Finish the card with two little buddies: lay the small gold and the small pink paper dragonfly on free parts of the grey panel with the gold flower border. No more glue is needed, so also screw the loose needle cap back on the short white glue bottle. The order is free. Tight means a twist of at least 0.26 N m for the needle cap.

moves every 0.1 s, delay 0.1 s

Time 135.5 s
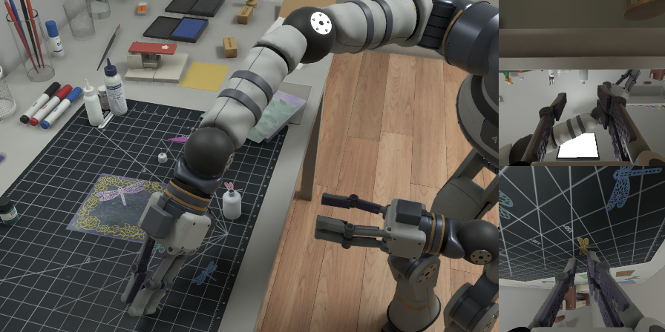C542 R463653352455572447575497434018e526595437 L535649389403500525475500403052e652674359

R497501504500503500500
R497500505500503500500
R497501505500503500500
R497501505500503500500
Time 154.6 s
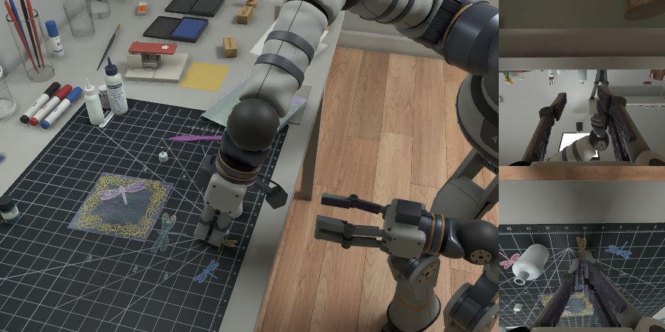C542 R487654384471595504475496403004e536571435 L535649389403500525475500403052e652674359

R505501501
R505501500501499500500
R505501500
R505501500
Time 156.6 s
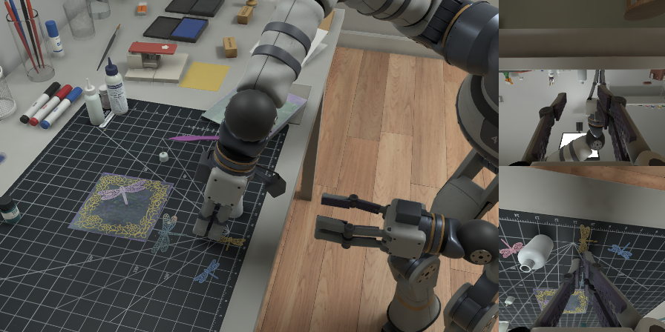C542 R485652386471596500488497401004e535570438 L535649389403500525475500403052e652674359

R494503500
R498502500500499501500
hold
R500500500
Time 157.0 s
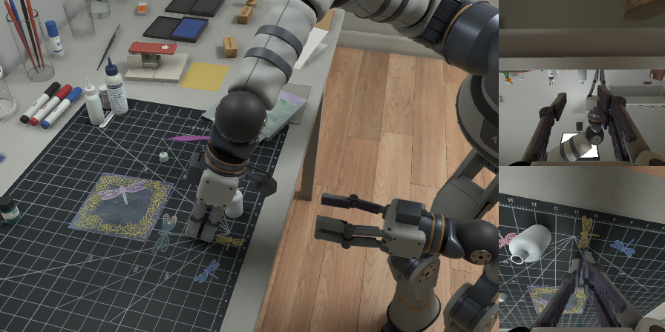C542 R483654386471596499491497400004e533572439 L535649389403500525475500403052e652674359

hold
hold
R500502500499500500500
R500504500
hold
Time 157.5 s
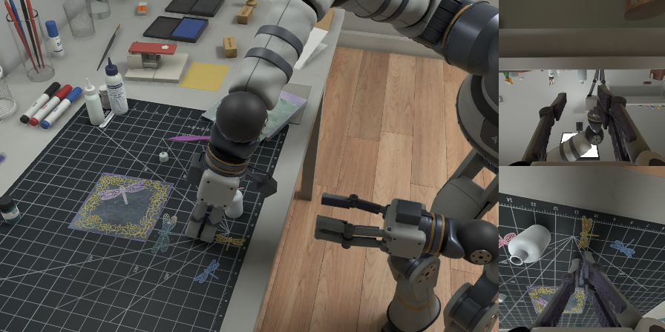C542 R483654386470595498492496400004e533572439 L535649389403500525475500403052e652674359

R501503500
R502503500
R504502500
R506502500501501499500
R506502500
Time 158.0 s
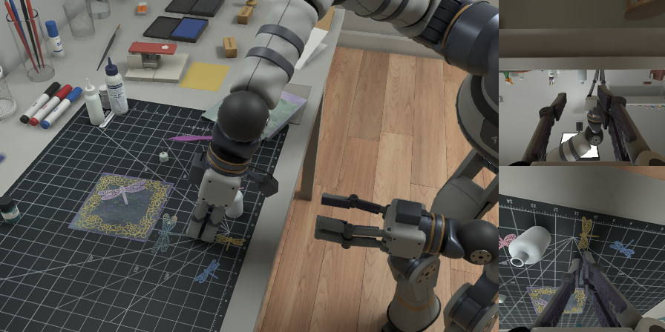C542 R484654386470595498491495400004e534571439 L535649389403500525475500403052e652674359

R506502500
R506502500
R506502499500501500500
R505502499
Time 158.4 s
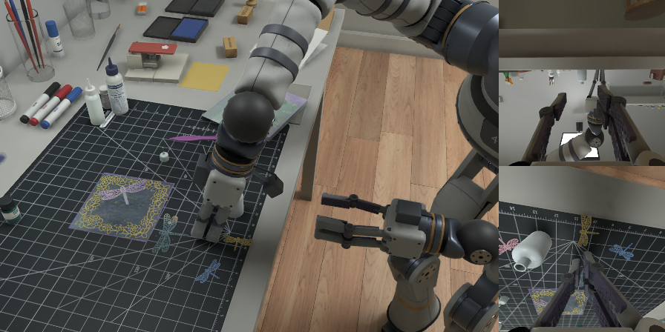C542 R485654386470596499491496401004e534570439 L535649389403500525475500403052e652674359

R505502500
R505502500
R506501500
R506501499500501499500
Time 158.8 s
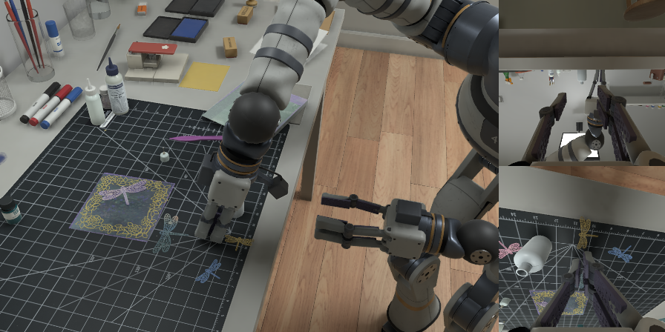C542 R487654385470595499490496401004e535569439 L535649389403500525475500403052e652674359

R505502499
R504502500
hold
hold
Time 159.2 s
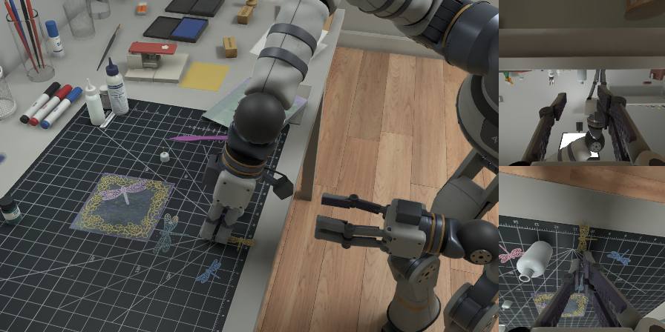C542 R489654385471596499489495401004e536569438 L535649389403500525475500403052e652674359

hold
R501501500
R502501500
R503501500
R504501500
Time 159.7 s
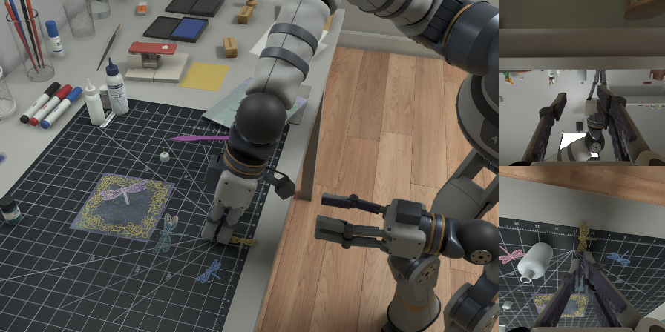C542 R490654385471596499489496401004e536568438 L535649389403500525475500403052e652674359

R504501500
R504501500
R504501500
R504501499
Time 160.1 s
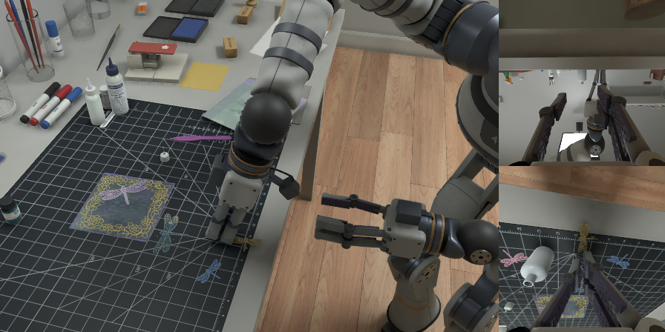C542 R492654385471596499489496401004e537567438 L535649389403500525475500403052e652674359

hold
R501501500
hold
hold
hold
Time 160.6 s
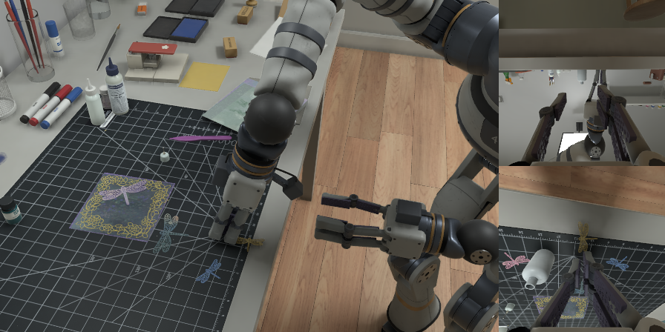C542 R492654385471596499489496401004e537567438 L535649389403500525475500403052e652674359

R499496500
R499493500500500500522
R504493499501498497500
R511497498501496494500
R518500497501494490500
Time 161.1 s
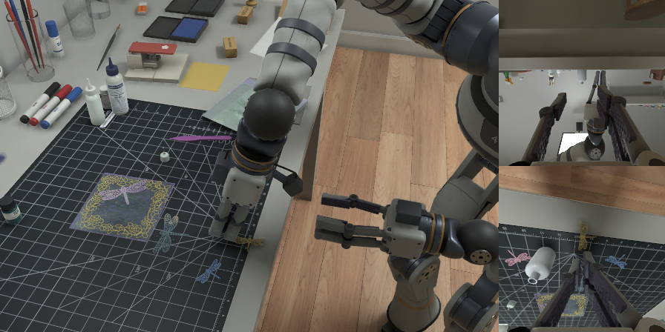C542 R494651385474596499491497400004e537566439 L535649389403500525475500403052e652674359

R522502497501493488500
R523503497501492487500
R522503497501492488500
R519502497501493490500
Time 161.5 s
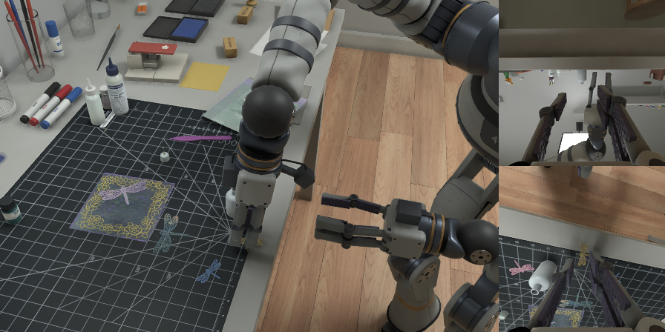C542 R503652383490599499501499400026e534569441 L535649389403500525475500403052e652674359

R516502498501495491500
R509501499501497494500
hold
hold
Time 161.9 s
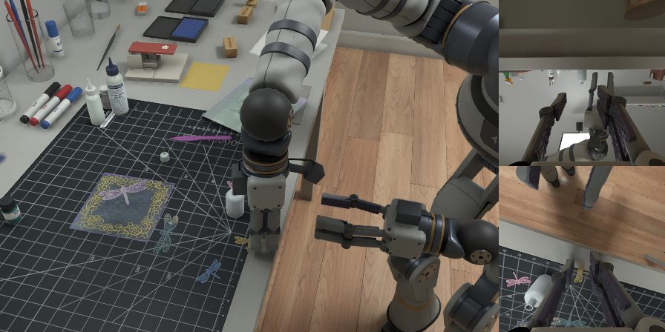C542 R508653382500600499507499400026e533570440 L535649389403500525475500403052e652674359

hold
R501504500
R502507500500499500500
R502507500
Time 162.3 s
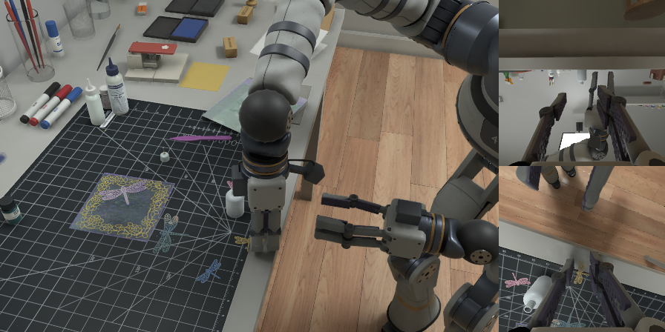C542 R508654382501600500507500400026e533571440 L535649389403500525475500403052e652674359

R500505500
R500503500
hold
R500501500500500500486
hold
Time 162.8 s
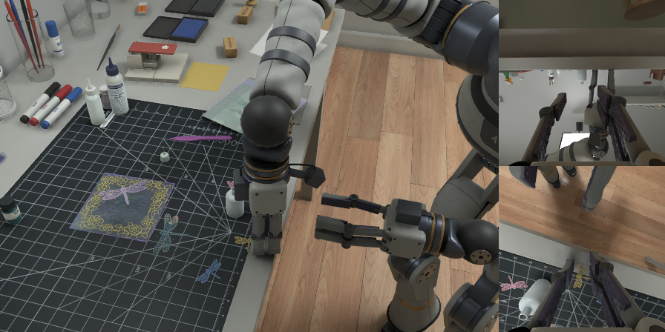C542 R509655382501600500508500400026e533571440 L535649389403500525475500403052e652674359

hold
hold
hold
hold
hold
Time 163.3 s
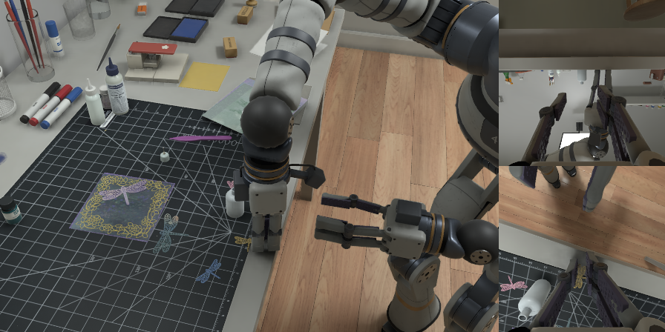C542 R509656382501600500508500400013e533572440 L535649389403500525475500403052e652674359

hold
R498494500
R494488501
R485484504
R477486507
R476489506
